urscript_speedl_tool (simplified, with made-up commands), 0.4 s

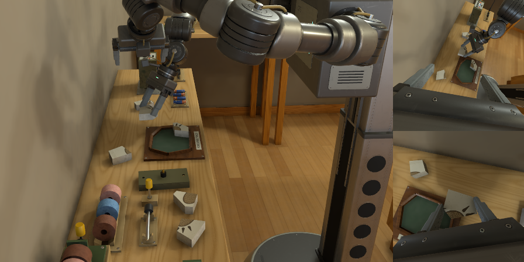R -161 567 1348, -45 84 -30, -56 0 83, 69. L -149 326 1119, -15 74 65, 97 -1 22, 110. Camera 646, 0 43 90, 100 0 0

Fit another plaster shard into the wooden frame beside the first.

right: speedl(in_tool([-0.032, -0.115, -0.021, -0.37, -0.01, 0.59]), a=5)
right: rq_move(116)
left: speedl(in_tool([0.000, 0.000, 0.000, 0.00, 0.00, 0.00]), a=5)
left: rq_move(0)
